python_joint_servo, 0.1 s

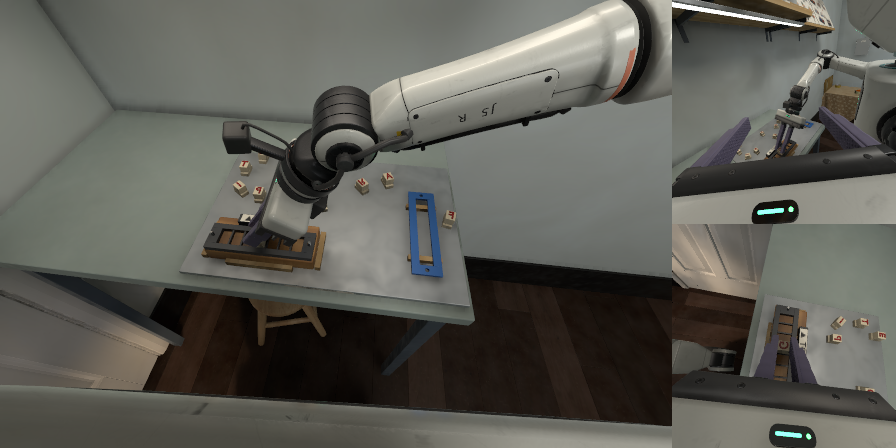R joints 107 9 -111 105 -86 36 8, 393 151 73, 9 56 -83, 100 -7 7, 21. L joints -13 46 81 133 -42 89 -13, 253 290 347, 55 -81 -18, -82 -57 6, 128. Torso joints 283. Base. Camera 144 4 443, 59 3 -80, 5 -100 0
right.servo_j([1.865, 0.165, -1.933, 1.824, -1.507, 0.620, 0.144])
right.gripper.move(0.021)
left.servo_j([-0.226, 0.811, 1.412, 2.321, -0.727, 1.558, -0.223])
left.gripper.move(0.128)
torso.move(0.283)
base.move(0.000, 0.000, 0.000)

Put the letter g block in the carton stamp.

right.servo_j([1.851, 0.174, -1.930, 1.821, -1.496, 0.607, 0.119])
right.gripper.move(0.000)
left.servo_j([-0.226, 0.814, 1.413, 2.320, -0.726, 1.557, -0.222])
